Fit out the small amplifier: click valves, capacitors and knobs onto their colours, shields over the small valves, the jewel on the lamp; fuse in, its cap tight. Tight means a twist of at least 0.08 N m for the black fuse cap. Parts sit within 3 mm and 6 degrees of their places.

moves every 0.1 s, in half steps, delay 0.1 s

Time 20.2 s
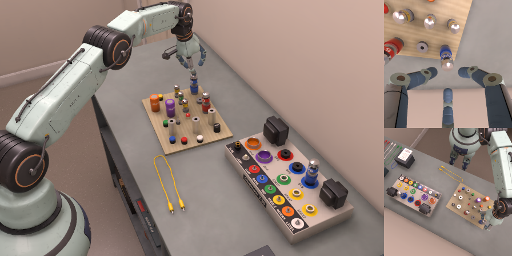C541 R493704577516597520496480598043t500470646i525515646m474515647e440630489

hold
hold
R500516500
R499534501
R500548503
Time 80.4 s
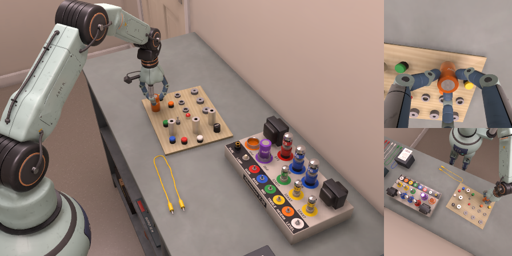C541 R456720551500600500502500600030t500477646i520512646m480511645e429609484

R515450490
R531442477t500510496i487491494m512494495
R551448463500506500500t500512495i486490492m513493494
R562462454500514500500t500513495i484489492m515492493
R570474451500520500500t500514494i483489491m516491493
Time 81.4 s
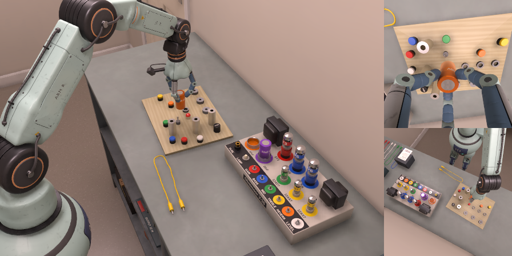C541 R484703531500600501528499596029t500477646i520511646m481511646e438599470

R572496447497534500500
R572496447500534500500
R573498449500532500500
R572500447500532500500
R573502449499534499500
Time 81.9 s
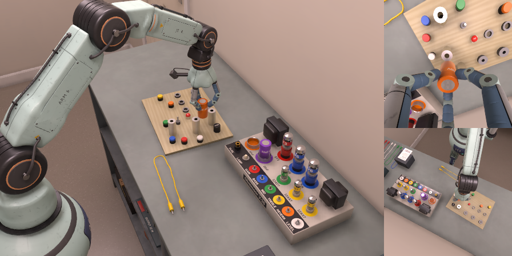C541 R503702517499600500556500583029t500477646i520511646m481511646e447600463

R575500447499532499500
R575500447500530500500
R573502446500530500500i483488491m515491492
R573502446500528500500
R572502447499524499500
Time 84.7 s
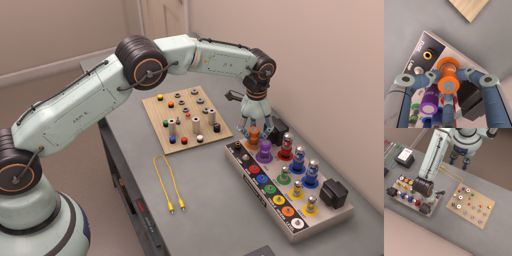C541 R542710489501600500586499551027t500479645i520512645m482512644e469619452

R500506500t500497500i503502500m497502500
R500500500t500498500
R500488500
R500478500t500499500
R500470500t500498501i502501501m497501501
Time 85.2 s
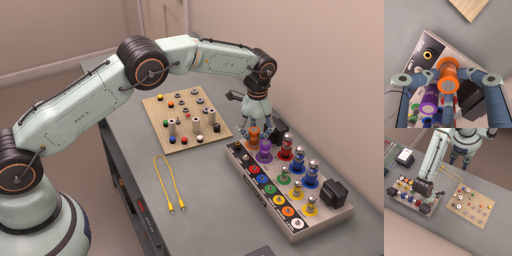C541 R542710489500600499586500551035t500475645i523513645m479513645e469619452

R499464501t500497501m496501502
R493460501500498500500t500497501i503502501
R482462507500492500500t500497501m497501501
R469468512500486500500
R459478516500480500500
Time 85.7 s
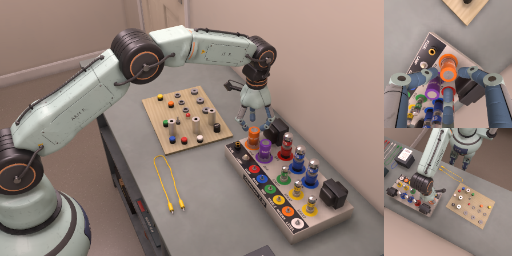C541 R540700490500600499585500553042t500471646i525515646m475514646e466614451

R455488517500478500500t500504500i497498500m503498500
R455496517499474501500t500510497i488493496m512493496
R453500519499472501500t500503500i497498500m503498500
R453502519500470500500t500512496i485491494m515492494
R453504519500468500500t500497502i504502502m496502502
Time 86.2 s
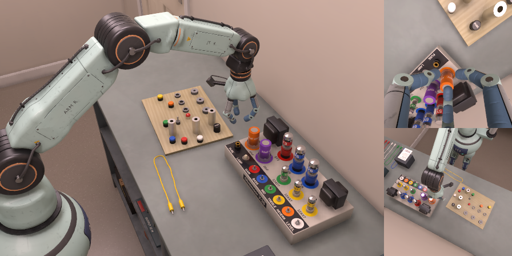C541 R527697495501600499569500572029t500477645i519511645m481511645e457603453

R453506519501466501500
R453506519501466501500t500493502
R453508519500468500500
R455508517500468500500
R456512519499466501500
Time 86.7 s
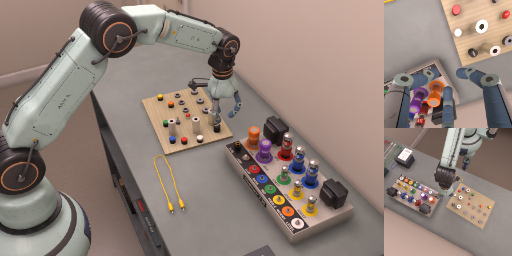C541 R516699500501600500547500588035t500474647i522513646m478512646e452598454

R456514519499468501500
R458520517500470500500
R460524514501472501500
R463530514501472501500
R470534513500476500500
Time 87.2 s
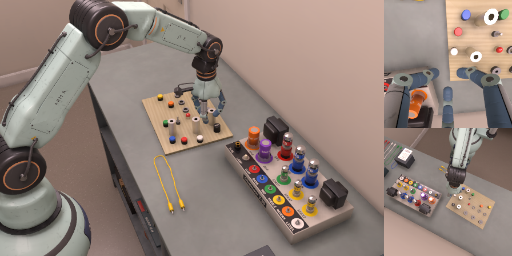C541 R504703504500600500519500598036t500474646i522513647m478513647e447595456

R480536509500480500500
R486534506500482500500
R492528503
R497520500
R500510500500500500500
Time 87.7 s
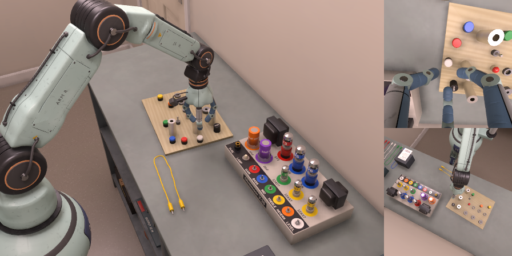C541 R499712506500600500501500600036t500474646i522513647m478513647e447597459

hold
hold
R500520500
R499542499
R497560500
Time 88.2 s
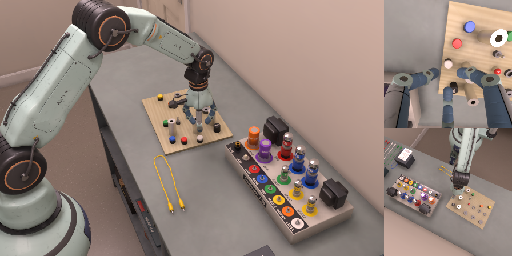C541 R499715507500600500501500600036t500474646i522513647m478513647e448599460

R497564500
R499554499
R500536500
R500518500
hold
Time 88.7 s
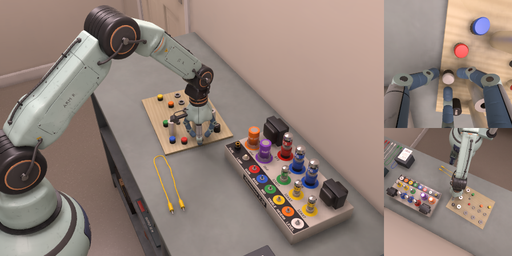C541 R498729506500600500501500600036t500474646i522513647m478513647e452606464

hold
Rt500505500i495497500m505497500
Rt500511500i490494500m510494500
Rt500511500i490494500m510494500
Rt500502499i496498498m504498498
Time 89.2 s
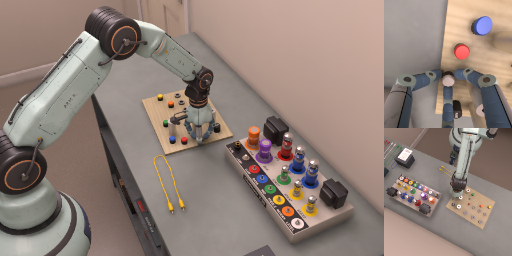C541 R498729506500600500501500600023t500481647i517510647m483509647e452606464

Rt500505498i492496496m508496496
Rt500509496i488493493m512493493
R500496500t500511495i487493493m513493493
R503480497
R508462489t500509496
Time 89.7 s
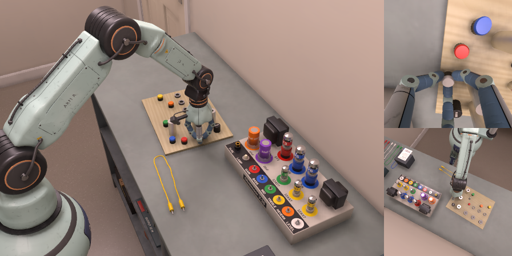C541 R499728506500600500501500600016t500484645i514508646m486508646e452605463

R520448469500506500500t500508496
R535440447500514500500
R548448432500520500500
R555460422499524501500
R557474419499526501500
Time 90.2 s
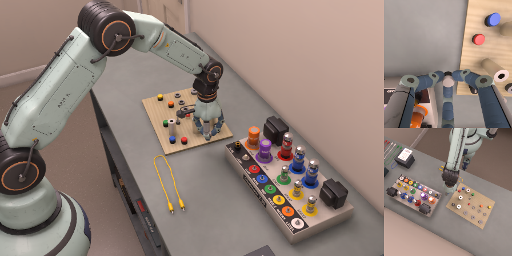C541 R507715494500600500513500599016t500484645i514508646m486508646e451598455

R559482418500528500500
R557486416500530500500
R559488415500534500500
R560494416499534499500
R559498415499534499500
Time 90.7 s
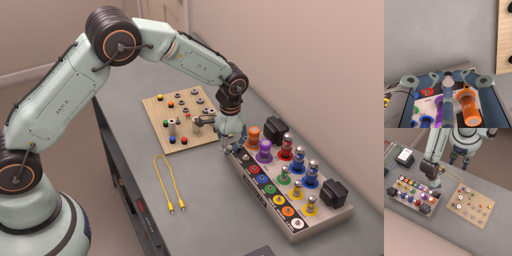C541 R523711471500600501540500591016t500484645i514508646m486508646e457597443

R557500416500534500500
R560500416500534500500
R560500416500532500500
R557500416499532499500
R559500415499532499500
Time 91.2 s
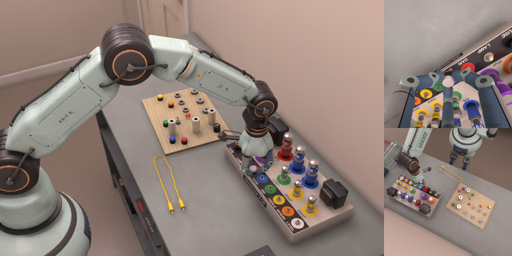C541 R539710449500600501567500575016t500484645i514508646m486508646e465602433

R559500415500530500500
R560500413500526500500
R562500415499524499500
R559502418499522499500
R556504420499518499500
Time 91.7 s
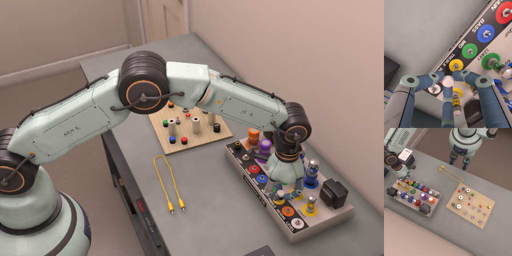C541 R555710426500600500584500555016t500484645i514508646m486508646e474613422

R546508433
R535512450
R517508474500500500500
R506504491i489492494
hold
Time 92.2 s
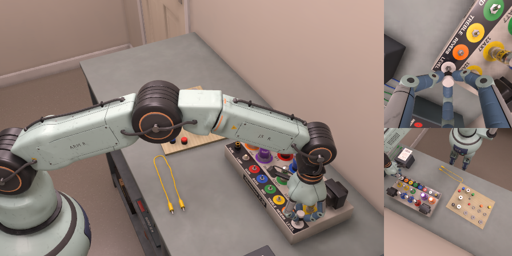C541 R564712412500600500587500550016t500484645i514508646m486508646e481625414

hold
R499512504496500496500
R497522506494500494500
R497522506496500496500
R499518501
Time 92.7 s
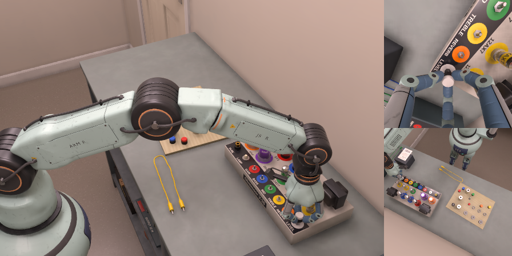C541 R564716413502600498587499550016t500484645i515507646m487508645e480624415

R500518497
R500518500t500507497i491495496m508495496
Rt500502499i497498499m503498499
R500504500t500499500i501501500m499501500
Rt500497500i503502500m497502500
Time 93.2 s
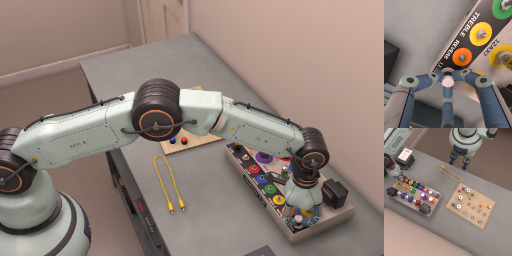C541 R564719413503600497587499550017t500483646i515507646m486508646e481625415

Rt500496500i504502500m497502500
hold
Ri502501500m497502500
Rt500498500i501502500
R500496500t500498501i501502501m498502501
R500476500m498501501
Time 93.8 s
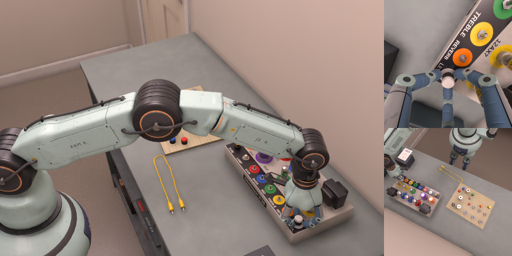C541 R564719413503600497587499550026t500479646i519510646m482510646e481626415

R501460499
R501468499
hold
hold
Rt500505500i495497500m504498500
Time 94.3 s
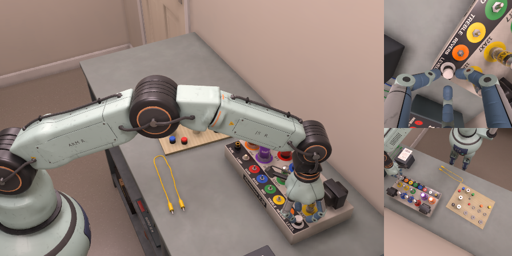C541 R564713413503600497587499550030t500477647i520512647m480511646e480623415

hold
Rt500505500i495497500m504498500
Rt500505500i495497500m504498500
Rt500505500m504498500
Rt500501500i498499500m501500500
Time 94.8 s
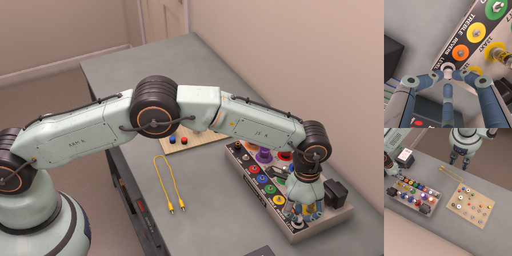C541 R564713413503600497587499550016t500485647i513508647m485508647e480623415

Rt500504498i494496497m506497497
Rt500501500i499499500m501500500
Rt500505498i494497497m505497498
R500508500t500507497i491495495m508495496
R500516500t500499501i502501501m500500501
